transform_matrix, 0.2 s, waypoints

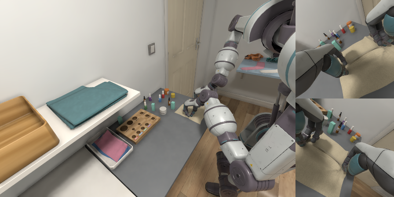R 258 -416 20, 0 0 -100, 95 -31 0, 0, tips 20 57 151, 27 68 153, 5 56 152. L 325 -247 22, 0 -1 -100, -90 43 0, 6, tips 21 -47 155, 30 -85 154, 6 -61 155. Base. Camera 355 606 755, 28 -78 -57, -96 -27 -9
right matrix: 0.312 0.950 -0.002 0.258 0.950 -0.312 0.001 -0.416 0.000 -0.002 -1.000 0.020; gripper: 0.000; thumb: 0.020 0.057 0.151; index: 0.027 0.068 0.153; middle: 0.005 0.056 0.152
left matrix: -0.429 -0.903 -0.002 0.325 -0.903 0.429 -0.006 -0.247 0.006 -0.001 -1.000 0.022; gripper: 0.006; thumb: 0.021 -0.047 0.155; index: 0.030 -0.085 0.154; middle: 0.006 -0.061 0.155
base: 0.000 0.000 0.000

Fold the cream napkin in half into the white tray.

right matrix: 0.312 0.950 -0.002 0.258 0.950 -0.312 0.001 -0.416 0.000 -0.003 -1.000 0.019; thumb: 0.027 0.088 0.135; index: 0.029 0.046 0.143; middle: 0.007 0.048 0.147
left matrix: -0.428 -0.904 0.003 0.326 -0.904 0.428 -0.006 -0.246 0.004 -0.005 -1.000 0.020; gripper: 0.000; thumb: 0.024 -0.073 0.144; index: 0.029 -0.072 0.151; middle: 0.007 -0.054 0.150
